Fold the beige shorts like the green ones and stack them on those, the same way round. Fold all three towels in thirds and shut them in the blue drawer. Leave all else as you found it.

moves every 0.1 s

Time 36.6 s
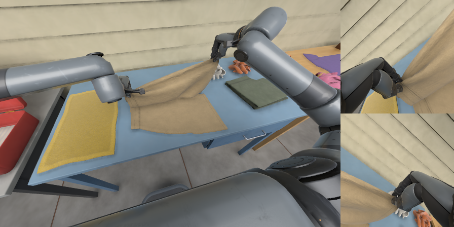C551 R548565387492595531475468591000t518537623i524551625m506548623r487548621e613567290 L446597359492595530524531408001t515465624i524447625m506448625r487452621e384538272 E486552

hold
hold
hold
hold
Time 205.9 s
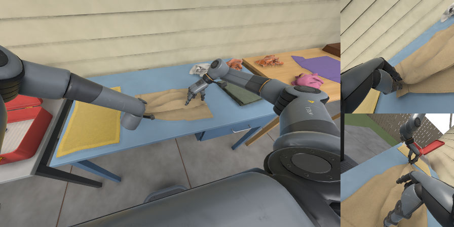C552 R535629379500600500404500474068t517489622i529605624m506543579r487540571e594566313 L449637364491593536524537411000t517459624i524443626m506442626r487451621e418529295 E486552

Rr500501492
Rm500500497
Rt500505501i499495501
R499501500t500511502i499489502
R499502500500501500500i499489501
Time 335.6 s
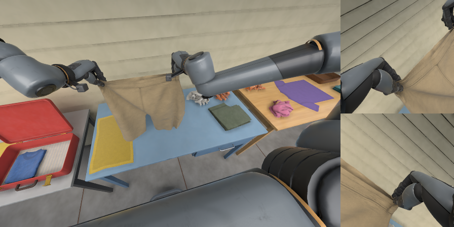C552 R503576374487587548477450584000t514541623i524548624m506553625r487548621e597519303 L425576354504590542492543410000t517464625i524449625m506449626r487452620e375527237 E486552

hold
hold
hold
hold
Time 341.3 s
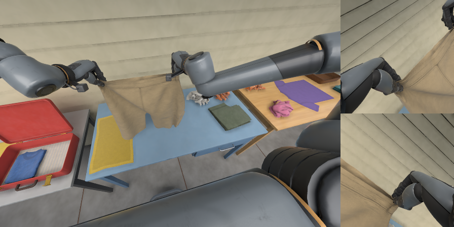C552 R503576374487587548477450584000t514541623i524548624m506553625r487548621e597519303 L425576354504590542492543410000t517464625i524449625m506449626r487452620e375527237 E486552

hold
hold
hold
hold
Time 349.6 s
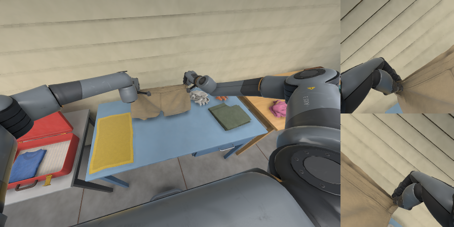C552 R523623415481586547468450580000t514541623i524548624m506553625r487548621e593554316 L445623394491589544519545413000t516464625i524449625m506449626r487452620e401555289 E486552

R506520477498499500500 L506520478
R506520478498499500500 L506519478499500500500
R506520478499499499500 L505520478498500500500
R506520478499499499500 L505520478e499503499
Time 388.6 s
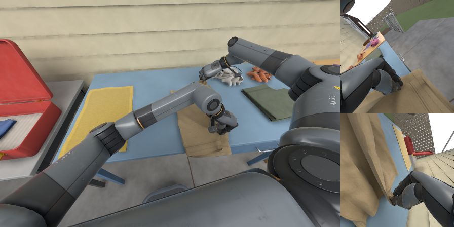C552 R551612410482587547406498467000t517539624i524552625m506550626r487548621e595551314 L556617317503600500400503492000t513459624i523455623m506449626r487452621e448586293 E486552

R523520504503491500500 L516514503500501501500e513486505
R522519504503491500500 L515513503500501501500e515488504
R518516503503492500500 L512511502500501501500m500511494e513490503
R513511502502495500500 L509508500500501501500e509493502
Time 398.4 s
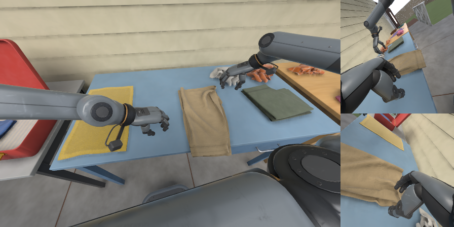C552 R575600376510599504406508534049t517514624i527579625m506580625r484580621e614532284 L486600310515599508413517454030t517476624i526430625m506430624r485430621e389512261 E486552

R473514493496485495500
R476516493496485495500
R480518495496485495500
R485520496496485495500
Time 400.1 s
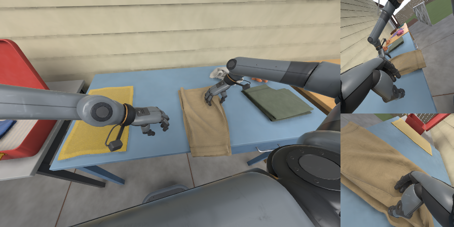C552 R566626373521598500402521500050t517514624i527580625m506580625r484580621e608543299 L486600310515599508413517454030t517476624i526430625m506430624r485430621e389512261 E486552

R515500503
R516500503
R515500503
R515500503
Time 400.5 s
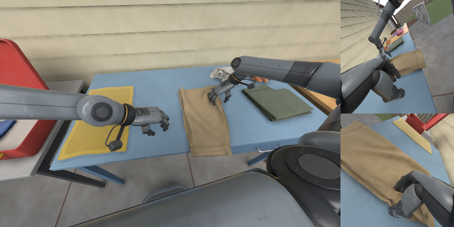C552 R572626374521598500402521500050t517514624i527580625m506580625r484580621e608543299 L485600310515599508413517454030t517476624i526430625m506430624r485430621e389512261 E486552

R516500503
R516500502
R515500502
R515500503
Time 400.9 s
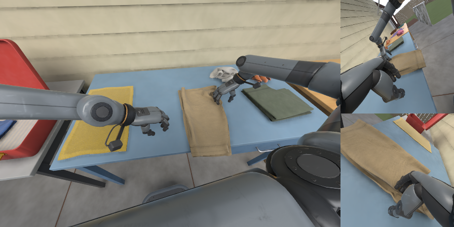C552 R579626376521598500402521500050t517514624i527580625m506581625r484580621e609544299 L485600310515599508413517454030t517476624i526430625m506430624r485430621e389512261 E486552

R516500503
R516500502m500499500
R516500502
R516500502
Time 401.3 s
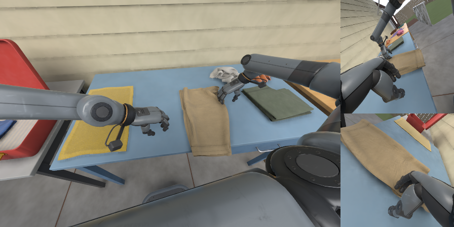C552 R586626377521598500402521500050t517514624i527580625m506580625r484581621e609544299 L486600310515599508413517454030t517476624i526430625m506430624r485430621e389512261 E486552

R516500502
R516500502
R515500502
R515500502
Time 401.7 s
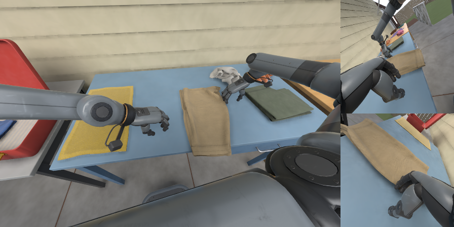C552 R592626378521598500402521500050t517514624i527580625m506580625r484581621e609545299 L485600310515599508413517454030t517476624i526430625m506430624r485430621e389512261 E486552

R515499502
R512495501
R510490501
R508486500
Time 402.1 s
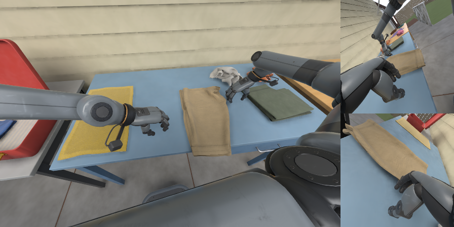C552 R598624378521598499402521500050t517514624i527580625m506580625r484581621e609545299 L485600310515599508413517454030t517476624i526430625m506430624r485430621e389512261 E486552

R505485500
R504484499e500491498
R504484499
R502484500
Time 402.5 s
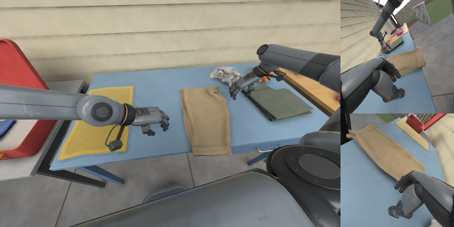C552 R600617378521598500402521500050t517514624i527580625m506580625r484581621e609542298 L486600310515599508413517454030t517476624i526430625m506430624r485430621e389512261 E486552

R501486499
R501488499
R501491499
R500495500
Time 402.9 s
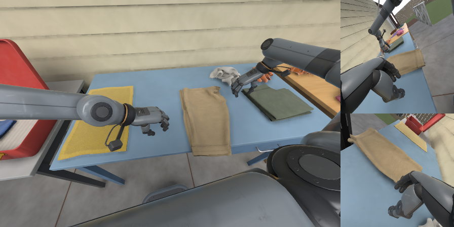C552 R601612378521598500402521500050t517514624i527580625m506580625r484581621e609540297 L485599310515599508413517454030t517476624i526430625m506430624r485430621e389512261 E486552

hold
hold
hold
B499500502
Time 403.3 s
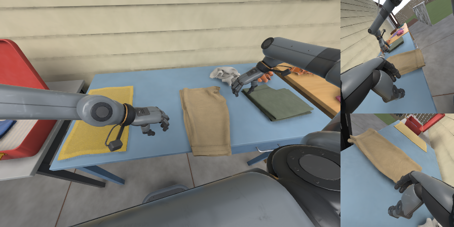C552 R601611378521598500402521500050t517514624i527580625m506580625r484581621e609540297 L485600310515599508413517454030t517476624i526430625m506430624r485430621e389512261 E486552

B497500508
B494500518
B491500529
B487500538
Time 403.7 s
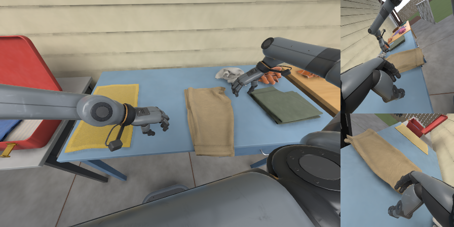C552 R601611378521598499402521500050t517514624i527580625m506580625r484581621e610540296 L485600310515599508413517454030t517476624i526430625m506430624r485430621e389512263 E486552

R498499500 L498499499 B484499545
B482499552
R499499500500499500500 B480499558
B478499563
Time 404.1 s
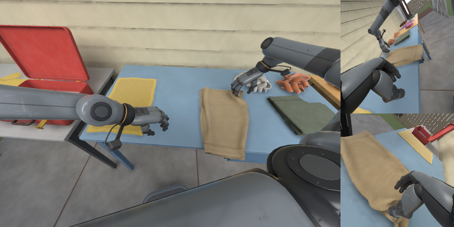C552 R600611378521598500402521499050t517514624i527580625m506580625r484581621e611541296 L485599310515599508413517454030t517476624i526430625m506430624r485430621e390513265 E486552

B476499569
L500500499 B475498574
R499499499 B473498578
B473498580
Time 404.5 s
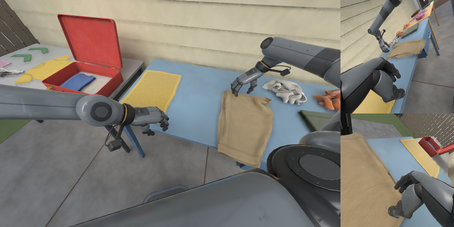C552 R600611378521598499402521499050t517514624i527580625m506580625r484581621e611541295 L485599310515599508413517454030t517476624i526430625m506430624r485430621e390513265 E486552

B473498579
B473498579
B473498578
B474498576
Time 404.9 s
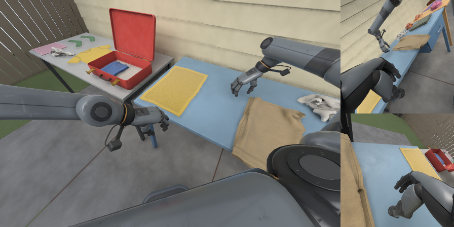C552 R600611378521598499402521499050t517514624i527580625m506580625r484581621e611541296 L485599310515599508413517454030t517476624i526430625m506430624r485430621e390513265 E486552

B475498572
B477498567
B479498561
B482499554
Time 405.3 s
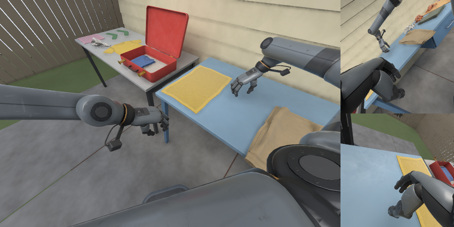C552 R600611378521598500402521499050t517514624i527580625m506580625r484581621e610541296 L485599310515599508413517454030t517476624i526430625m506430624r485430621e389513264 E486552

R501500500 B484499546
R502501500 B487499539
B490499532
R501500500 B493499522
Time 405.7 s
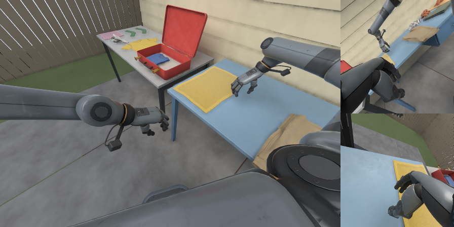C552 R600611378521598500402521499050t517514624i527580625m506580625r484581621e610541297 L485599310515599508413517454030t517476624i526430625m506430624r485430621e389513262 E486552

R501500500 B496499513
L502500501 B499499503
R501501500 B498499494
B496499485
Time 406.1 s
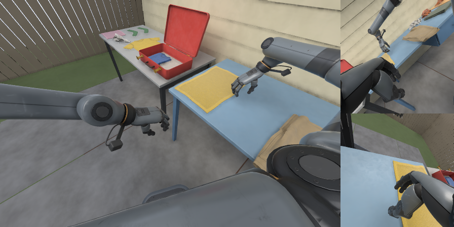C552 R601611378521598499402521499050t517514624i527580625m506580625r484581621e609541297 L486600310515599508413517454030t517476624i526430625m506430624r485430621e389512260 E486552

B493500475
R502499498501501500500 B490500465
R502499498 B487500456
B485500448
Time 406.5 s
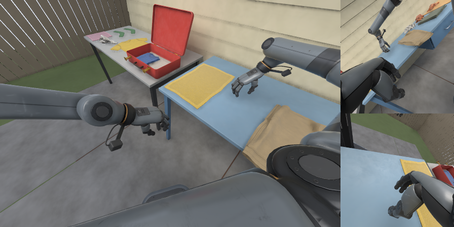C552 R601611378521598500402521500050t517514624i527580625m506580625r484581621e608540299 L486599310515599508413517454030t517476624i526430625m506430624r485430621e388512260 E486552

R501499499 L501500499 B483500440
B481501433
R501500499 B479501426
B478501421
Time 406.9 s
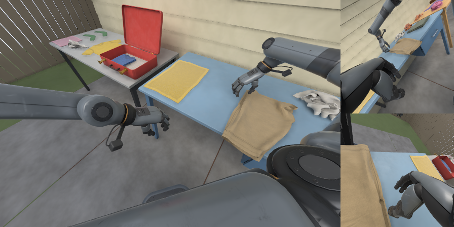C552 R601611378521598500402521500050t517514624i527580625m506580625r484581621e607540300 L486599310515599508413517454030t517476624i526430625m506430624r485430621e388512259 E486552

B476502417
R500499499 B475502412
B475502411
B474502410
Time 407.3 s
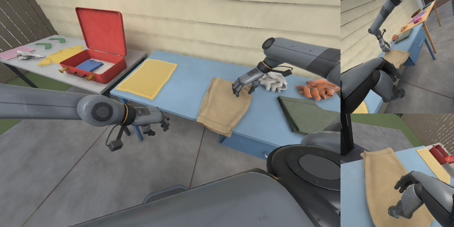C552 R601611378521598500402521500050t517514624i527580625m506580625r484581621e607540301 L486599310515599508413517454030t517476624i526430625m506430624r485430621e388512259 E486552

B474503411
B474503411
B475503414
B476503419
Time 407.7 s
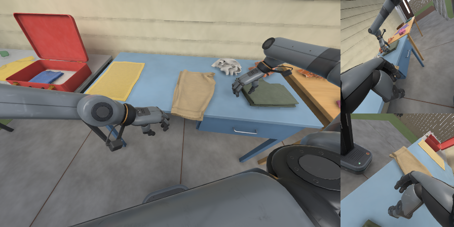C552 R601611378521598500402521500050t517514624i527580625m506580625r484581621e607540301 L486599310515599508413517454030t517476624i526430625m506430624r485430621e388512259 E486552

B477502423
B478502429
B480502435
R499499500 B482502441
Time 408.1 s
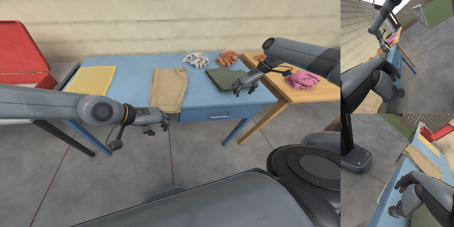C552 R601611378521598500402521500050t517514624i527580625m506580625r484581621e608540300 L486599310515599508413517454030t517476624i526430625m506430624r485430621e388512260 E486552

B485502450
R498500501 B487502459
B489501467
R498500501 B492501475
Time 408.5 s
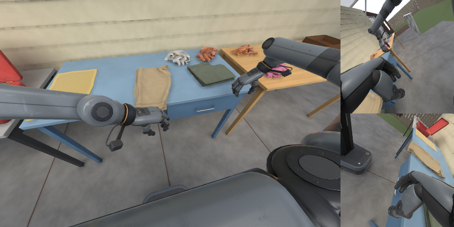C552 R601611378521598500402521500050t517514624i527580625m506580625r484581621e609540298 L486599310515599508413517454030t517476624i526430625m506430624r485430621e389512261 E486552

L499500500 B495501483
R498500501 L498500501 B497501491
hold
L499500500
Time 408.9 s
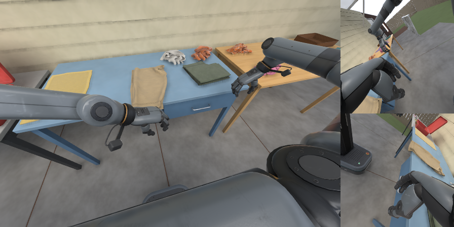C552 R601611378521598500402521500050t517514624i527580625m506580625r484581621e609540296 L485599310515599508413517454030t517476624i526430625m506430624r485430621e389512261 E486552

hold
hold
B500500500
E509494
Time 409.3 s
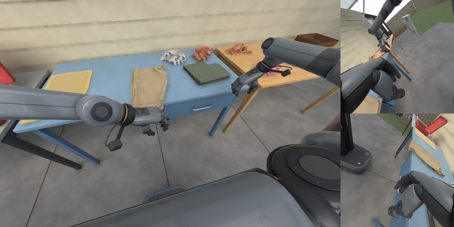C552 R601611378521598500402521500050t517514624i527580625m506580625r484581621e609540296 L486599310515599508413517454030t517476624i526430625m506430624r485430621e389512261 E486552

E530482
E551469
E557466
E543474
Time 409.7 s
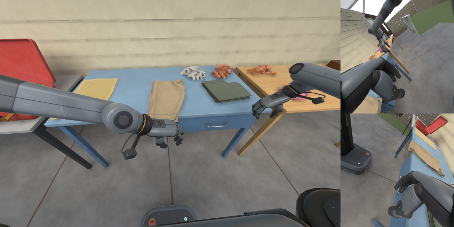C545 R627613354521598496404521519050t517514624i527580625m506580625r484581621e619542273 L500601310516599505406517471030t517476624i526430625m506430624r485430621e396514281 E497545

hold
hold
hold
hold
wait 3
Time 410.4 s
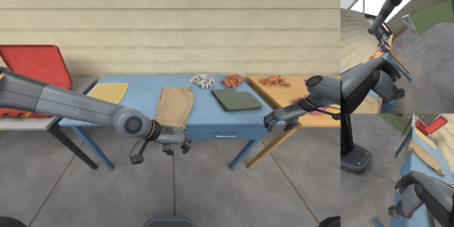C543 R633614347520598495405521524050t517514624i527580625m506580625r484581621e621543266 L505602309517599504404517477030t517476624i526430625m506430624r485430621e399515286 E500543

Re501504499
Re502509496
Re503512497
Re502511496
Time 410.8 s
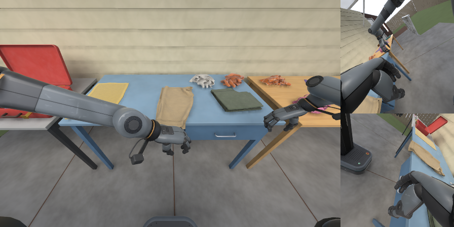C543 R633614347520598495405521524050t517514624i527580625m506580625r484581621e622546265 L505602309517599504404517477030t517476624i526430625m506430624r485430621e399515286 E500543

Re502511497
Re502513497
Re502516497
Re502517498
